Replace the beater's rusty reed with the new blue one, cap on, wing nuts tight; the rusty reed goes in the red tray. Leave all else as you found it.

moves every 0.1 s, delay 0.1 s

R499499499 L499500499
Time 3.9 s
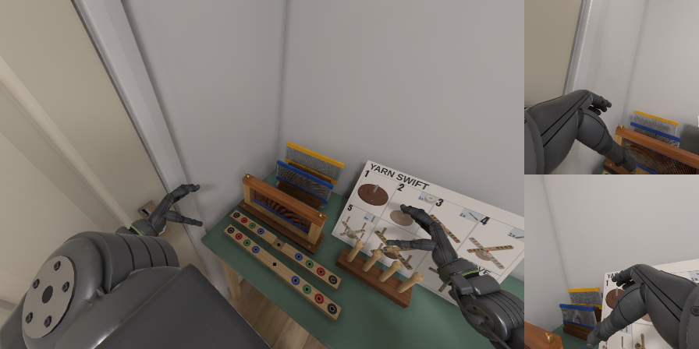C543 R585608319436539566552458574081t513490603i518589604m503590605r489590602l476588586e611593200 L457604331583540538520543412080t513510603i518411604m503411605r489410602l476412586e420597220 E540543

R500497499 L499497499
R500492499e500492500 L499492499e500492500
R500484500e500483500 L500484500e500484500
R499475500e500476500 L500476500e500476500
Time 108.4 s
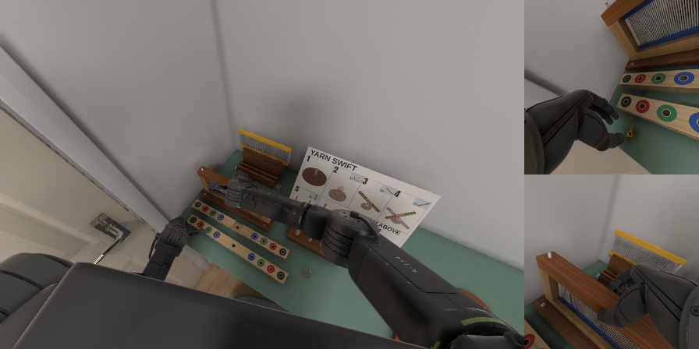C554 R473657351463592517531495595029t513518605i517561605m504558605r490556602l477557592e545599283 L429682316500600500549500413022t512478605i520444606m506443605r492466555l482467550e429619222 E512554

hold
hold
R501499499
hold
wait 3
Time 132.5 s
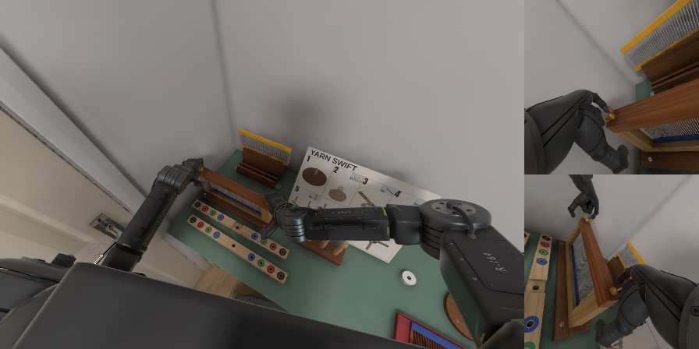C554 R508655327493598519466479592040t512503598i512576599m505537562r492533556l482533550e588588282 L442654361500598521498521402041t512497597i512423598m506463562r492466555l482467550e418618258 E512554

R509500498 L509500495
R509500496 L508499493i501502501
R509500495i499498500 L507499492e499500496
R508499493 L505499491i502505500
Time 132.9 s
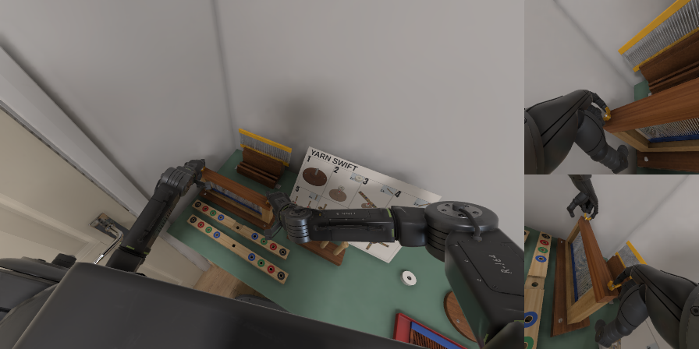C554 R510655326493598519466479592041t512503598i513578599m505537562r492533556l482533550e590588281 L444655360500598521499521402042t512497597i511421598m506463562r492466555l482467550e419619257 E512554

R507499491i499496500 L504499490
R505499490 L501499489i502506500
R502499489i499494499 L499498489i501506500
R499499489 L496498490i501506500
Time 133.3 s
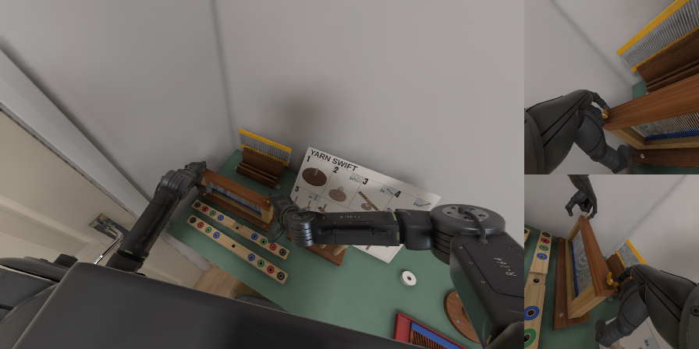C554 R511655324493598519466479592041t512503598i512578598m505537562r492533556l482533550e591588279 L444655357500598521498521402041t512497597i513423598m506463562r492466555l482467550e418618254 E512554

R496500490i500493499 L494499492i500506500
R494500491i501494500 L492499494
R492499493 L491499497
R491499495e493500504 L491499500
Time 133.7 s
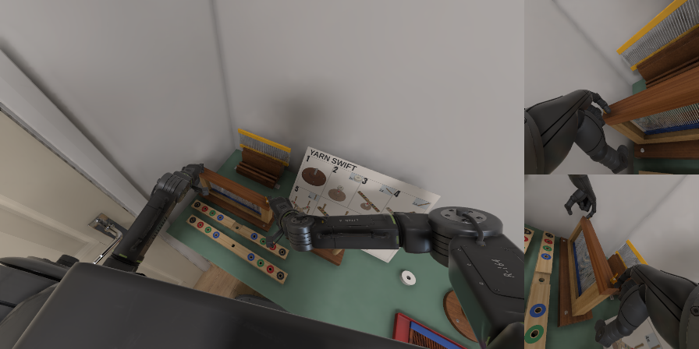C554 R510655322493598519466479592039t512503598i511573598m505537562r492533556l482533550e590589279 L441654356500598521498521402039t512497598i514427599m506463562r492466555l482467550e415618253 E512554

R492498497i502499501 L492499501i498501500
R495492498i502500501 L495493500i498499500
R498486499 L499487499
R500485504i502502500 L503486503i498497499
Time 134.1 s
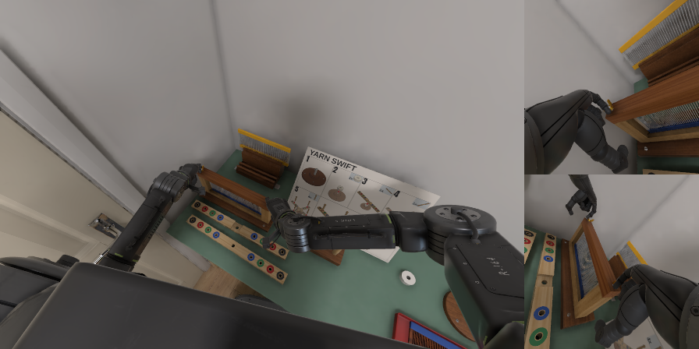C554 R508653321493598519466479592038t512503598i512571599m505537562r492533556l482533550e590588280 L440653356500598521498521402038t512496598i513429599m506463562r492466555l482467550e414617253 E512554

R500490510i501504500 L505490509i498496499
R498496514 L504496514i500497500
R495500514i499502500 L501500515
R496501509 L500501511
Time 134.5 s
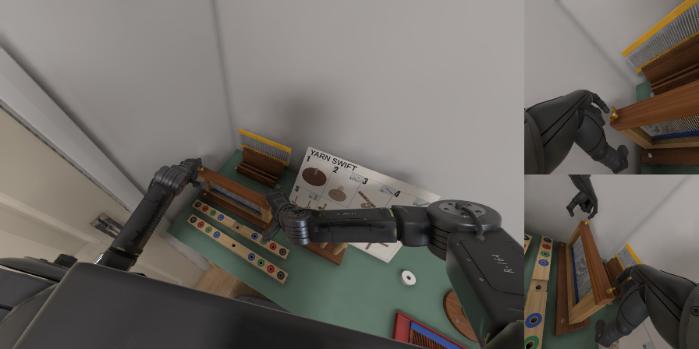C554 R508651325493598519466479592040t512503598i513575599m505537562r492533556l482533550e589587282 L441651360500598520498520402040t512496598i512425598m506463562r492466555l482467550e416617257 E512554

R498501504
L500498500
R500499498
hold
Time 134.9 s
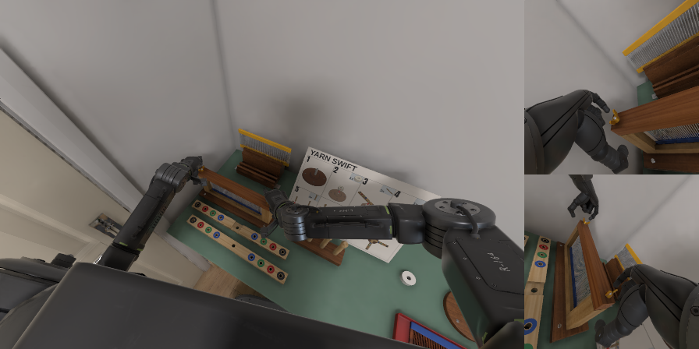C554 R507652327493598519466479592040t512503598i513576598m505537562r492533556l482533550e588587282 L441651362500598521498521402040t512496597i512424598m506463562r492466555l482467550e416617258 E512554

R500500499 L501501499
R500506499 L500508500
R501511499e496504500 L500514500
R504510499 L502512499
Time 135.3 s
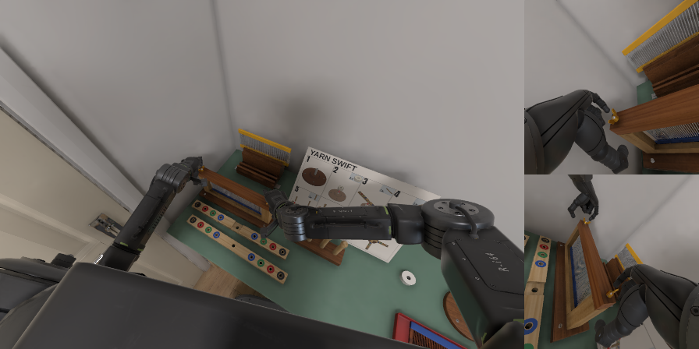C554 R507653327493598519466479592040t512503598i513576598m505537562r492533556l482533550e588587282 L441653362500598521498521402040t512496597i512424598m506463562r492466555l482467550e416617258 E512554

R506505500 L506506498
R508501500 L508501496
R509500498 L508499495
R510500496 L508499493
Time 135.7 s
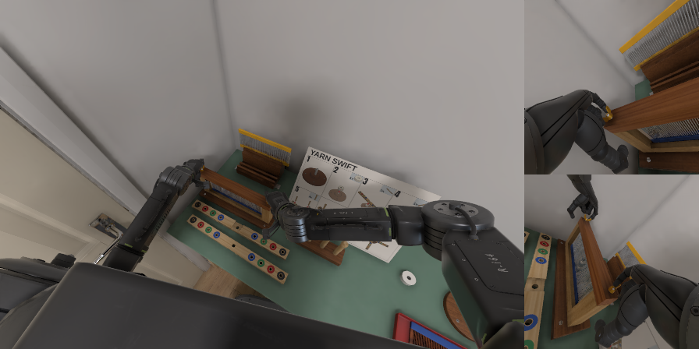C554 R508655327493598519466479592040t512503598i513576598m505537562r492533556l482533550e589588282 L442655361500598521499521402041t512496597i511423598m506463562r492466555l482467550e418618258 E512554

R510500494 L507499492
R509500493i498498500 L506499490i502503500
R507499491i498496500 L504498490i502505500
R504499490 L501499489
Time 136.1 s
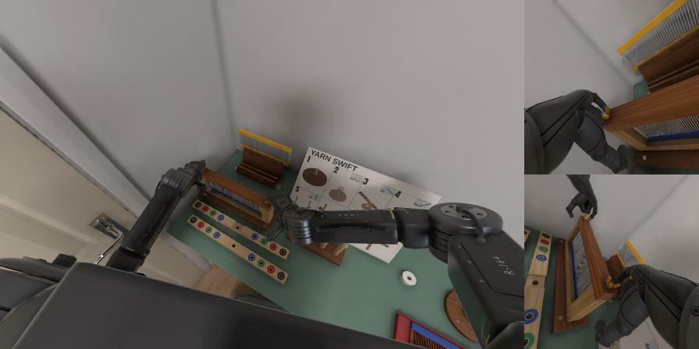C554 R511655325493598519466479592042t512503598i513579598m505537562r492533556l482533550e591588280 L444655359500598521499521402042t512497597i512421598m506463562r492466555l482467550e419619255 E512554

R502499489i499494500 L499499489i502507500
R499499489i500493500 L496498491
R496500490i501493500 L494498492i500507500
R494500491i501493500 L492499495
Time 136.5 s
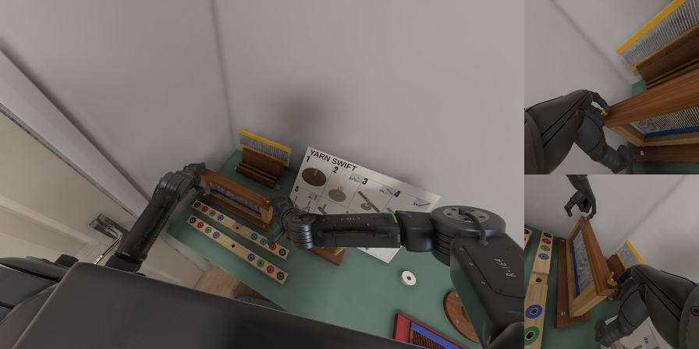C554 R511655322493598519466479592041t512503598i511577598m505537562r492533556l482533550e591589279 L443655356500598521498521402040t512497597i514424598m506463562r492466555l482467550e417618253 E512554

R492500493i502494500 L491499497i499505500
R491499495 L490499500
R492498498i501499500e493499505 L491498501
R495492498i502500500e497495506 L495493500i498500500
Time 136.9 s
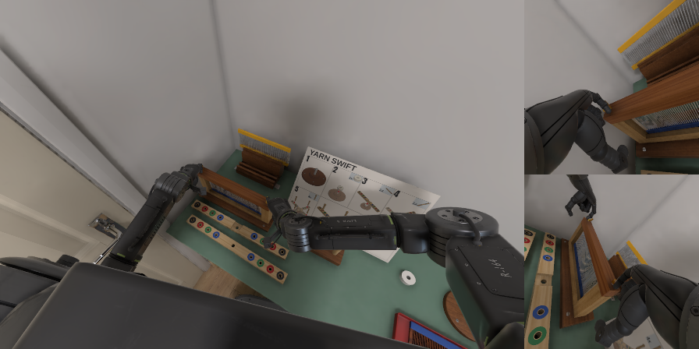C554 R508655321493598519467479592038t512504598i511572598m505537562r492533556l482533550e589590280 L440655356500598521498521402038t512497598i515429598m506463562r492466555l482467550e414617253 E512554

R498486499i502501500 L499487499500499499500i497499500
R500485504i502503500 L502486503i497497500
R500490510i501504500 L504489509i498496500
R498496514i500503500 L503496514i500497500
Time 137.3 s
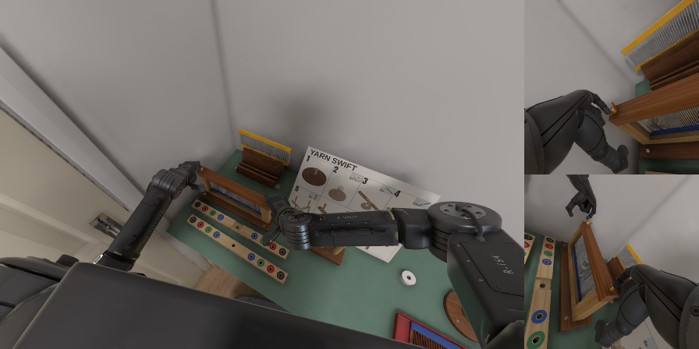C554 R508651322493598519466479592039t512503598i513573598m505537562r492533556l482533550e590587281 L440651357500598521499521402039t512496598i512427598m506463562r492466555l482467550e414617254 E512554

R496502514i499502500 L502502515i501498500
R496509509 L500508510
R498514503 L500513504
R502511500 L503511499
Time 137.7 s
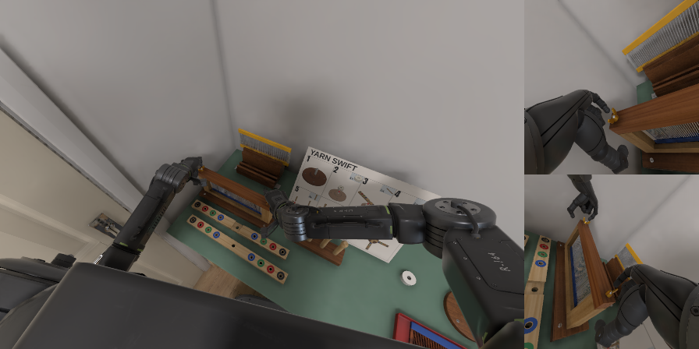C554 R507653326493598519466480592040t512503598i513576598m505537562r492533556l482533550e588587282 L441653362501598520499520402040t512497597i513425598m506463562r492466555l482467550e416617258 E512554

R506505500 L506505497
R509501499e504496499 L508501496
R509500498 L508499495
R509500496 L508499494
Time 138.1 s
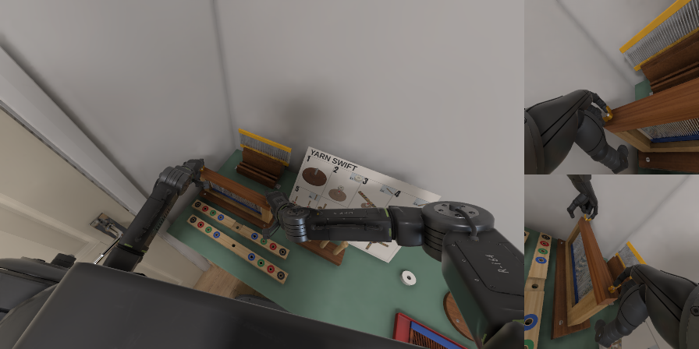C554 R509655327493598519466479592041t512503598i513577598m505537562r492533556l482533550e589588282 L442655362500598521499521402041t512497597i512423598m506463562r492466555l482467550e418618258 E512554

R510500495i499498500 L508499492
R509500492 L506499490
R507499491i498496500 L504499489i502504500
R505499490 L501499489
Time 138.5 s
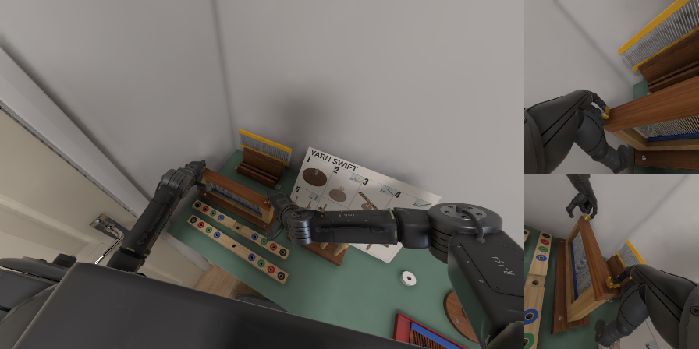C554 R511655325493598519466479592042t512503598i513579598m505537562r492533556l482533550e591588280 L444656359500598521499521402042t512497597i512421598m506463562r492466555l482467550e419619255 E512554

R502499489i499494500 L498499490i502506500
R499499489i500493501 L496498491i501507500
R496500489 L493498492
R494500491i501493500 L492499494i500507500
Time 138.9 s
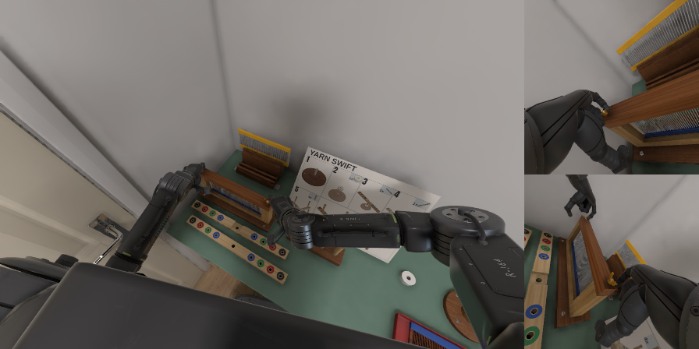C554 R511655323493598519466479592041t512503598i511577598m505537562r492533556l482533550e591588279 L443655356501598521499521402041t512497597i514423598m506463562r492466555l482467550e417619253 E512554

R492500493 L491499497
R491499496i502496500 L491499499i499504500
R492498498i501500500 L491498501
R495492498i502501500 L495493500i497501500
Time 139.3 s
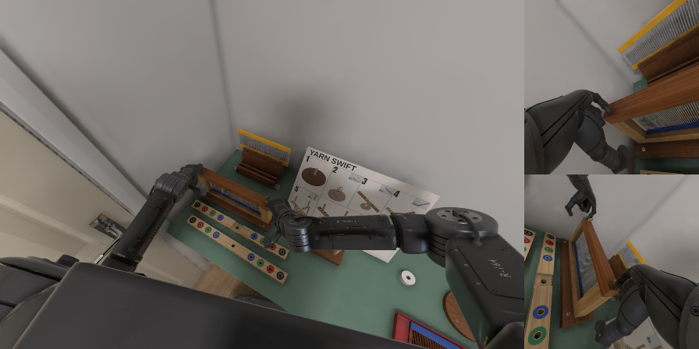C554 R508655321493598519467479592038t512504598i511572598m505537562r492533556l482533550e589590280 L440655356501598521498521402038t512497598i515428598m506463562r492466555l482467550e415617253 E512554

R498486499i502502500e502492505 L499487499i497499500
R500485504i502503500e502489507 L502486503i497497500
R500490510i501504500 L504489509i498496500
R498497513 L503496514i500497500
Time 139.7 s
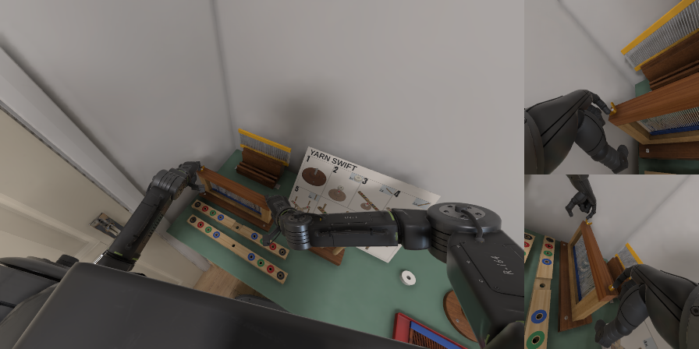C554 R508651322493598519466479592039t512503598i513574598m505537562r492533556l482533550e590588281 L440652357500598521499521402039t512496598i512427598m506463562r492466555l482467550e415617254 E512554

R496500514i499501500 L501500515i501498500
R496501509i499501500 L500501510
hold
L500499500
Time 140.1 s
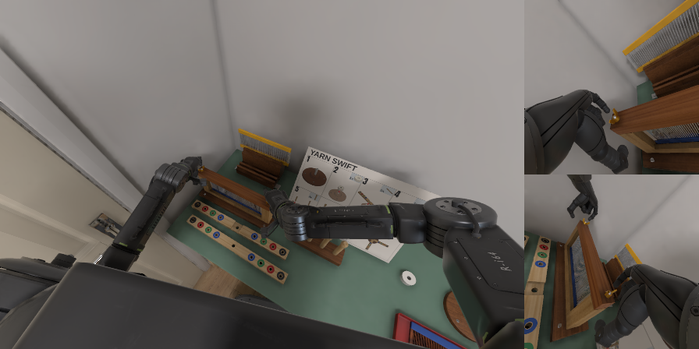C554 R507651326493598519466480592040t512503598i513575598m505537562r492533556l482533550e588586282 L441652362501598520499520402040t512497597i512425598m506463562r492466555l482467550e416617258 E512554

R500499498
hold
hold
hold
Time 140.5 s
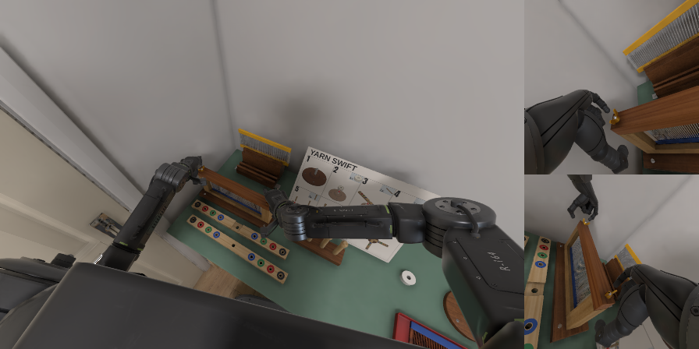C554 R507651327493598519466479592040t512503598i512576598m505537562r492533556l482533550e588587283 L441652362501598521499521402040t512497597i512425598m506463562r492466555l482467550e416617259 E512554

hold
R500500499
L501500499
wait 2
L500499499
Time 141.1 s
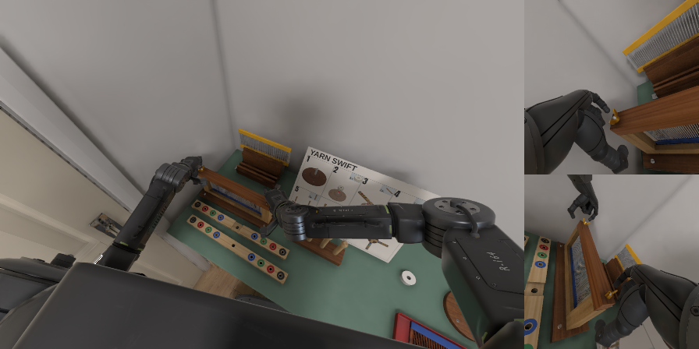C554 R507652327493598519466479592040t512503598i512576598m505537562r492533556l482533550e588587283 L441652362501598521499521402040t512497597i512425598m506463562r492466555l482467550e416617259 E512554

hold
R501503499 L501502498
R501511498 L502509498
R502514499 L504512498
R505510500 L506508499
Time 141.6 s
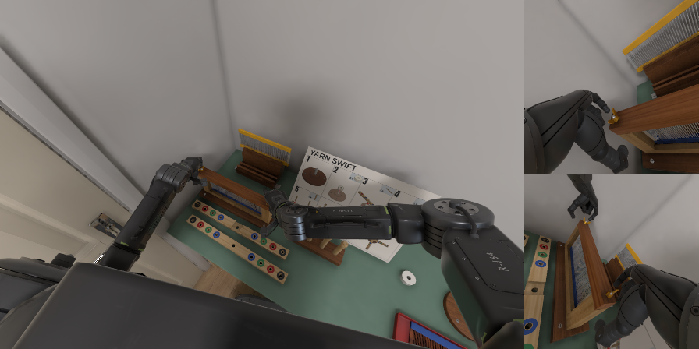C554 R507653327493598519466479592040t512503598i512576598m505537562r492533556l482533550e588588282 L441653362501598521499521402040t512497597i512425598m506463562r492466555l482467550e417617258 E512554

R508503500 L507503498
R509500499 L508500496
R509499497 L508499494
R510500495e506496499 L508499492
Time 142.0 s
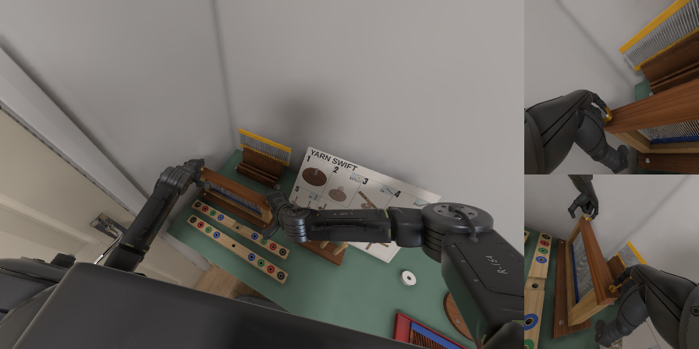C554 R509655327493598519466479592041t512503598i513577598m505537562r492533556l482533550e589589281 L443655362501598521499521402041t512497597i512424598m506463562r492466555l482467550e419618258 E512554

R509500493i499498500e506497498 L507499491i502502500
R508499492 L505499490
R506499491i498495500 L502498489i502504500
R503499489 L499498489i501505500
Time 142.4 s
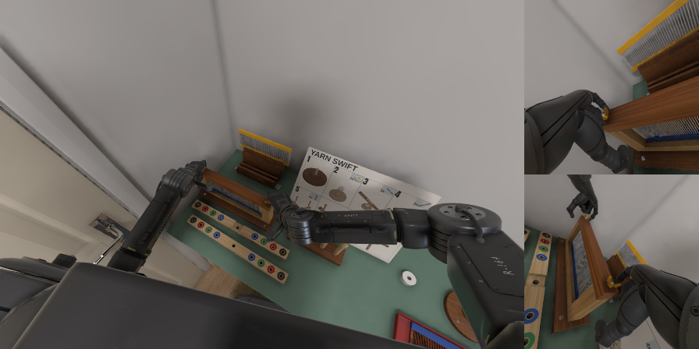C554 R511656325492598519466479592042t512503598i513579598m505537562r492533556l482533550e591588280 L444656359500598521499521402042t512497597i512421598m506463562r492466555l482467550e420619256 E512554

R500499489i499493500 L496498490
R497500489 L494498492i500506500
R495500491i501493500 L493499494
R493500492i502494500 L492499496i500506500
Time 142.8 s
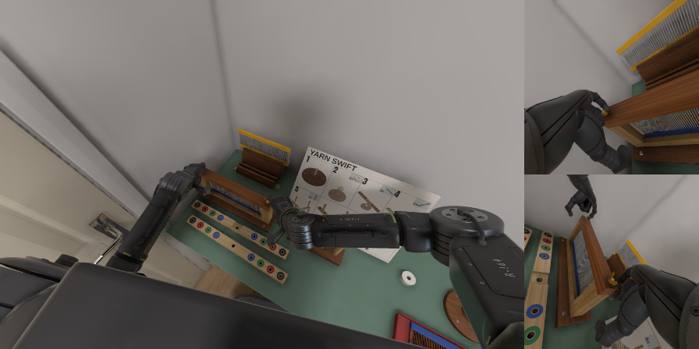C554 R511656322493598519466479592041t512503598i511577598m505537562r492533556l482533550e591589279 L443655356501598520499520402041t512497597i514423598m506463562r492466555l482467550e417618253 E512554

R492499494 L491499499
R491499496 L491499501i499503500
R493495498i502498501 L493496501
R497489498i502499501 L497489499i498500500
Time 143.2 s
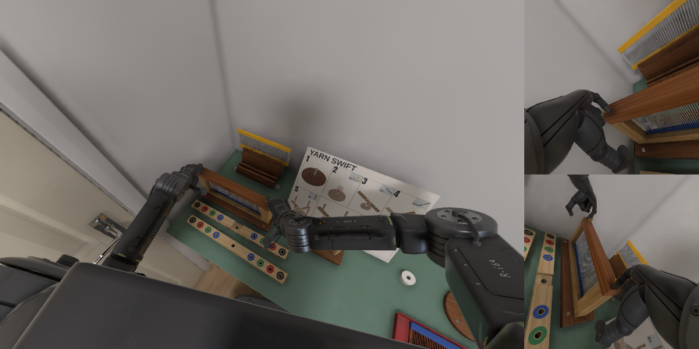C554 R508656321492598519467479592038t512503598i511572598m505537562r492533556l482533550e589590279 L440655356501598521498521402039t512497598i515427598m506463562r492466555l482467550e415618253 E512554

R499486501i502501501 L500486501i497499500
R500488507i502503500e501489507 L503487506i497497500
R499493513i500504500 L504493512i498497500
R497499515i499504500 L502499516i500497500
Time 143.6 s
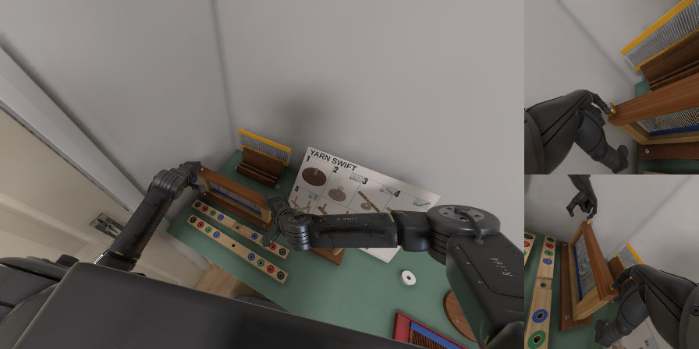C554 R508652323493598519466479592039t512503598i514572599m505537562r492533556l482533550e590587282 L441651358501598521499521402039t512496598i512427598m506463562r492466555l482467550e416617256 E512554

R496505512 L501505514
R497512506 L500511507i501499500
R500513501 L501512501
R504508500 L504508498
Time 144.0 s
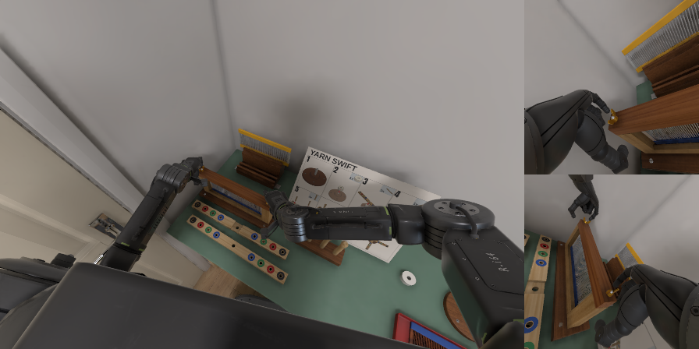C554 R507654326493598519466480592040t512503598i513576599m505537562r492533556l482533550e587589282 L441654362501598520499520402040t512496597i512425598m506463562r492466555l482467550e417618258 E512554

R507503499 L507503497
R509500499 L509500496
R509500497 L509500494
R510500496i499499499 L508499492
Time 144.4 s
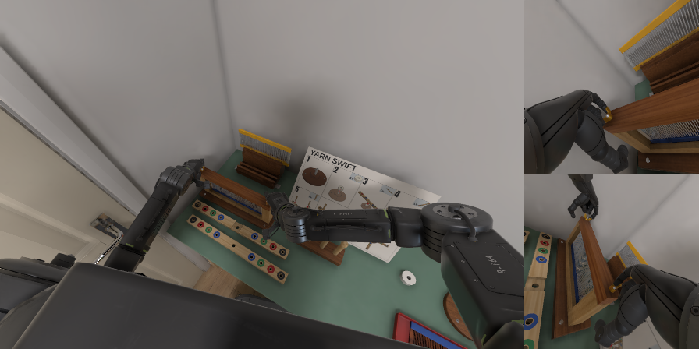C554 R509656327493598519466479592041t512503598i513577599m505537562r492533556l482533550e589589281 L443655362501598521499521402041t512497597i511423598m506463562r492466555l482467550e419618258 E512554

R509500493 L506499490i502502500
R508499491i498497499 L505499490
R505499490i498495500 L502499490i502504500e495499494
R503499490i499494500e502499499 L499499489i501505500
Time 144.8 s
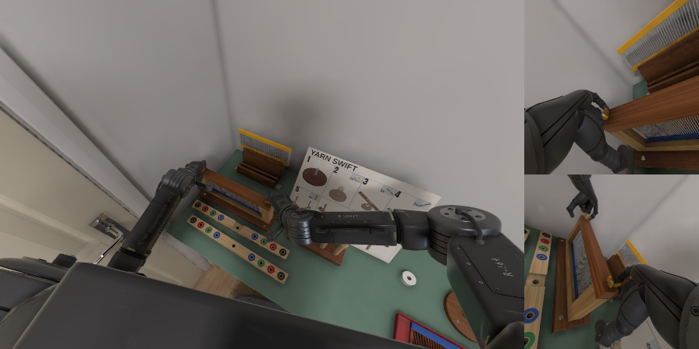C554 R511656325493598519466479592042t512503598i513580598m505537562r492533556l482533550e591589279 L444656359500598521499521402042t512497597i512421598m506463562r492466555l482467550e420619256 E512554

R499499489i500493500 L496498490
R497499490i501493500 L495498492i500506500
R495499490 L493499494
R494499492i501494500 L492499496i500506500
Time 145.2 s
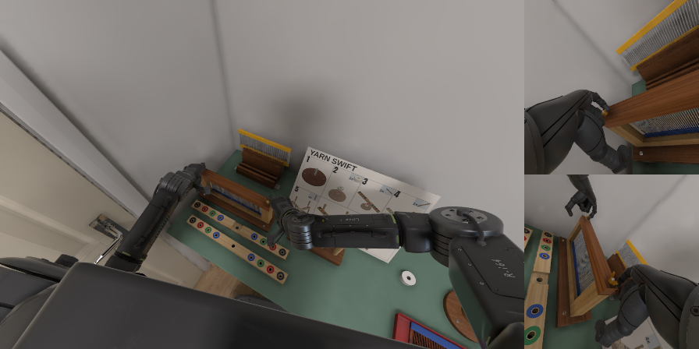C554 R511656322493598519466479592041t512503598i511577598m505537562r492533556l482533550e591589279 L443656357500598521499521402041t512497597i514423598m506463562r492466555l482467550e417618253 E512554

R492499494i502495501 L491499498
R490499497i502497501 L490499500i499504500
R493496498i502499501 L492496501
R497490498i502500500 L497489499i498501500
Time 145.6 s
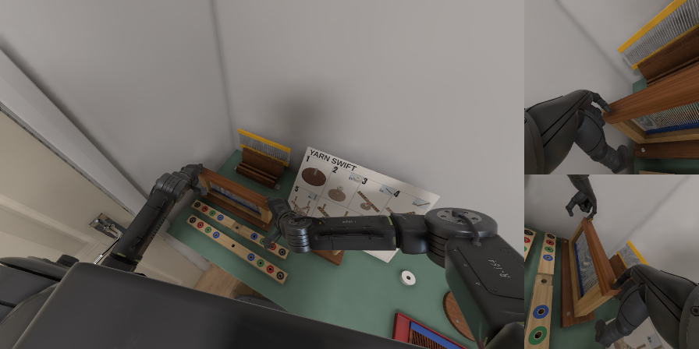C554 R508656321493598519467479592038t512503598i512572598m505537562r492533556l482533550e589590280 L440655356501598521498521402039t512497598i515427598m506463562r492466555l482467550e414617253 E512554

R500486501i502502500 L501485501i497499500
R500487507i501503500 L504487506
R499492513i501505500e497491508 L504493512i498497500
R496499515i499503500e492495509 L502499515i500497500
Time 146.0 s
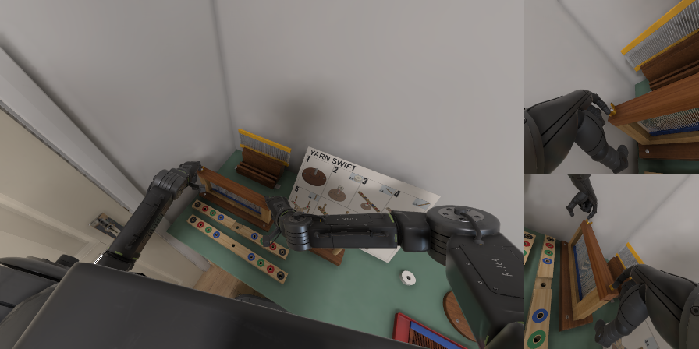C554 R508652323493598519466479592039t512503598i514573599m505537562r492533556l482533550e590588281 L441652358500598521499521402039t512496598i512427598m506463562r492466555l482467550e415617256 E512554

R496502512 L500501513
R497501506
L500499502i501499500
hold
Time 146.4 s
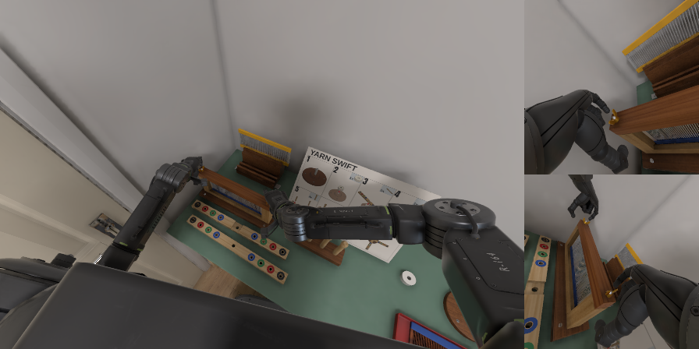C554 R507652326493598519466480592040t512503598i513575599m505537562r492533556l482533550e588587282 L441652362501598520499520402040t512496598i512425598m506463562r492466555l482467550e416617258 E512554

hold
hold
R501507499 L501507498
R501512500 L501513497
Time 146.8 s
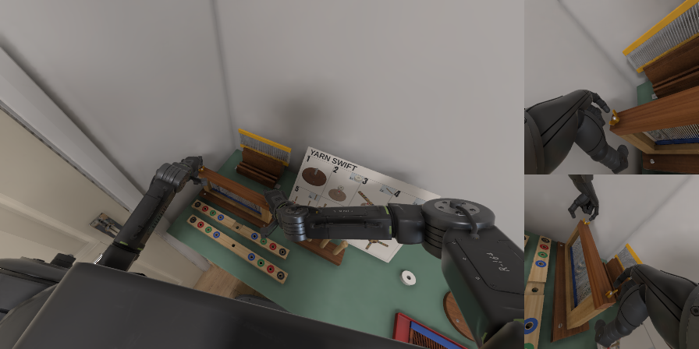C554 R507652327493598519466479592040t512503598i513575599m505537562r492533556l482533550e588587283 L441652362501598521499521402040t512497597i513424598m506463562r492466555l482467550e416617259 E512554

R503511500 L503513497
R506505500 L506506497
R509502499 L508501496
R509500498 L509499495
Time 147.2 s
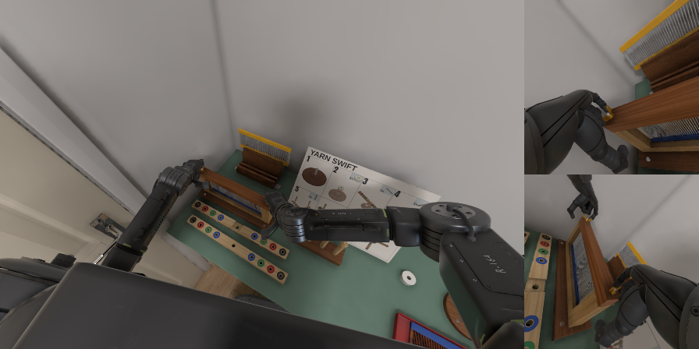C554 R508655327493598519466479592040t512503598i513575599m505537562r492533556l482533550e588589281 L442656362501598521499521402041t512497597i512423598m506463562r492466555l482467550e417618258 E512554

R510500496 L508499493i501502500
R510500495 L507499491i501503500
R509500493 L505499490
R506499491i498496500 L503499489i501505501
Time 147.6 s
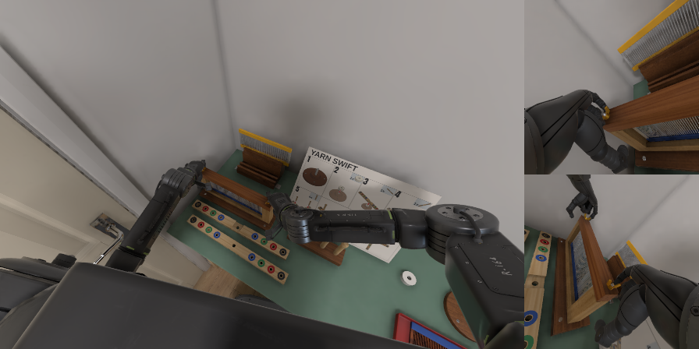C554 R510656326493598519466479592041t512503598i514578599m505537562r492533556l482533550e591589280 L444656360501598521499521402042t512497597i512421598m506463562r492466555l482467550e419619256 E512554

R504499489e502499499 L500499489i502506501
R501499489i499494500 L498498490
R498499489 L495498491i501507500
R496499490i501493500 L493499493
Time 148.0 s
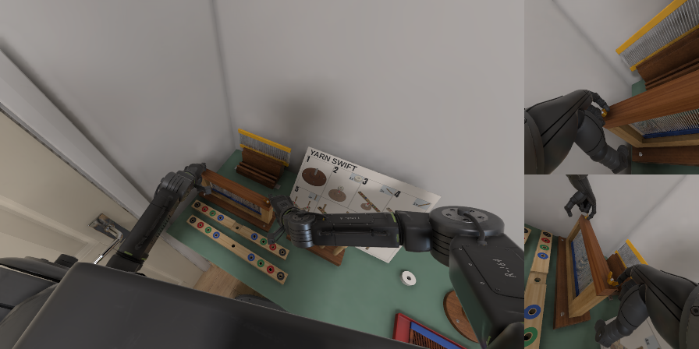C554 R511656324493598519466479592042t512503598i511579598m505537562r492533556l482533550e591588279 L444656357501598521499521402041t512497597i514422599m506463562r492466555l482467550e418619254 E512554

R494499492 L491499495i499505499
R493499493 L491499498
R491500496i502496500 L491499500
R491499497 L492498502i498501500
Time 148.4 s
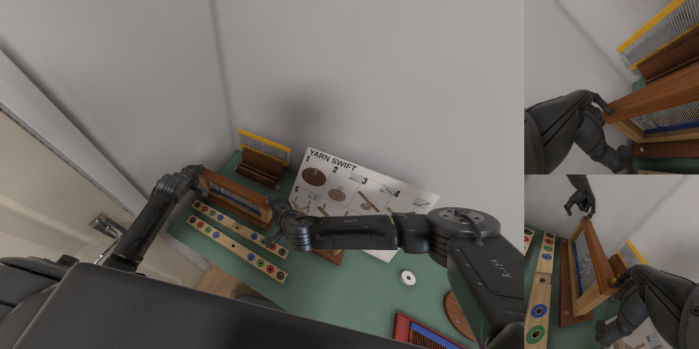C554 R509656322493598519467479592039t512503598i511574598m505537562r492533556l482533550e590590279 L441656356501598521499521402039t512497598i514427598m506463562r492466555l482467550e415618252 E512554

R495493498i502499500 L495492500i498500500
R499487499 L500487499i498498500
R501486504i502502500 L503486503i498497500
R501490510i500503500 L506490509i498496500
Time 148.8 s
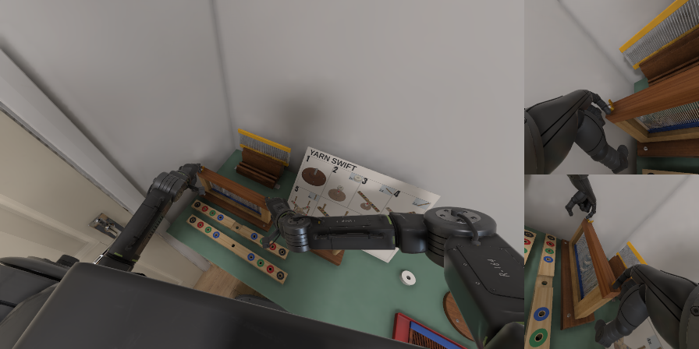C554 R508654321493598519466479592038t512503598i513572598m505537562r492533556l482533550e590589280 L440654356500598520499520402038t512496598i513429598m506463562r492466555l482467550e414617253 E512554

R498496514 L504496514i500497500
R496501514i499502500e491497508 L502501515
R496508509e490501506 L500508510
R498513504501500499500i500501500 L500513504
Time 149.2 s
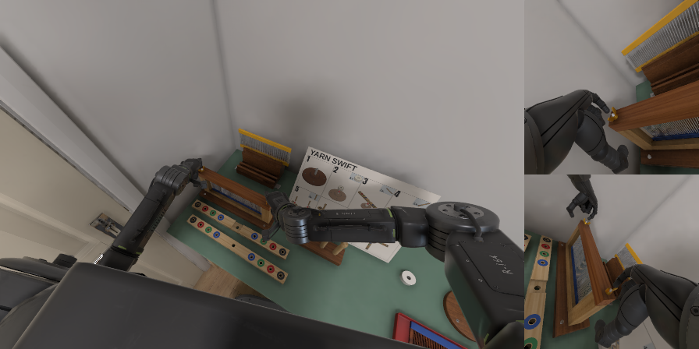C554 R507652326493598519466479592040t512503598i513574598m505537562r492533556l482533550e589588282 L441652360500598520499520402040t512497597i512425598m506463562r492466555l482467550e416617257 E512554

R502511500 L503511499
R506506499 L506505497501500501500
R509502499 L508501496
R509500498 L509499495
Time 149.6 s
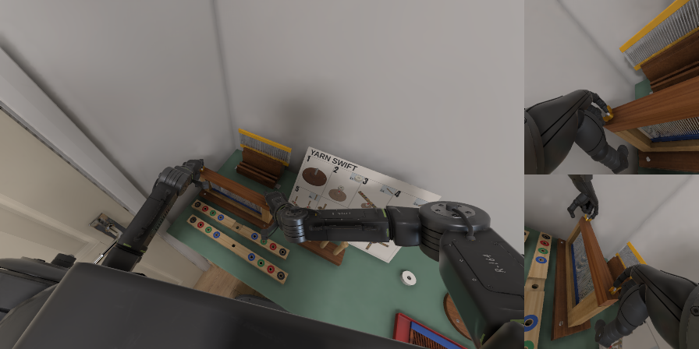C554 R508656327493598520466479592040t512503598i513576598m505537562r492533556l482533550e588589281 L442656361500598521499521402041t512497597i512423598m506463562r492466555l482467550e418618258 E512554

R509499496 L508499493
R509499495 L507499491i502502500
R509500493i498498500 L506499490i502504501
R507500491i498497500 L504499489i503505501
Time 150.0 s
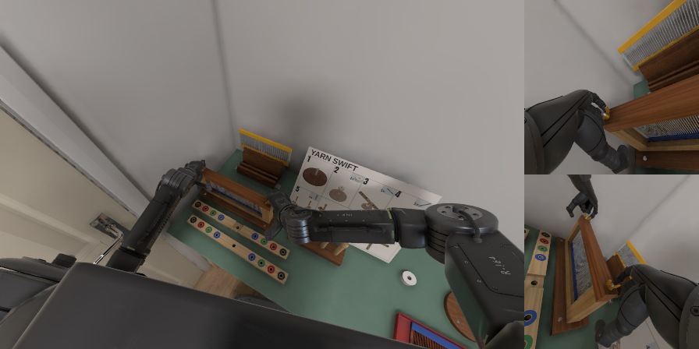C554 R511655326494598520466479592041t512503598i514578598m505537562r492533556l482533550e591588280 L444656360500598521499521402042t512497597i511421598m506463562r492466555l482467550e419619256 E512554

R504500489i498495500 L500499489i502506501
R501499489 L497499490i501507500
R498499489i499494501 L495498492
R496499490i500494501 L493499493i500506500
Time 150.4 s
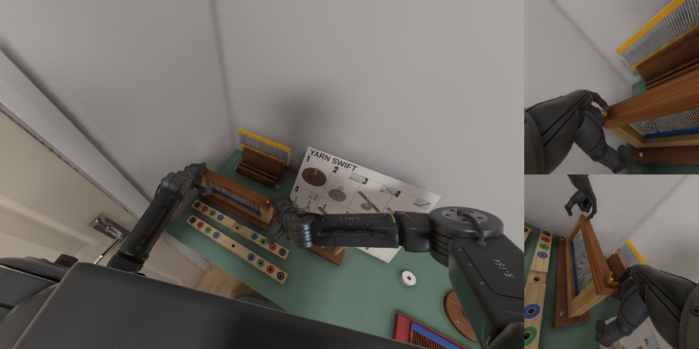C554 R511656324493598520466479592042t512503598i511579598m505537562r492533556l482533550e591589279 L444656357500598521499521402041t512497597i514422599m506463562r492466555l482467550e418619253 E512554

R494499492i501494501 L492499495i500505500
R492499493i502494500 L491499497
R491499495e493500504 L491499500i499502499
R491498497 L492498502i498500499
